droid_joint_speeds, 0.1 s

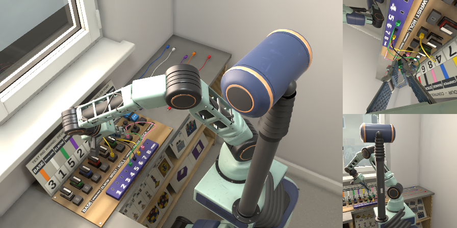R joints -56 31 -22 95 -20 78 87, 428 164 157, 2 -60 -80, 69 59 -42, 11. Torso joints 216. Base. Camera -216 727 1187, 40 -54 -74, -81 -59 0

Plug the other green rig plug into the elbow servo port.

[-0.39, 0.40, -0.39, -0.60, 0.50, 0.17, 1.12, 1.00, 0.010, 0.000, 0.000, 0.00]
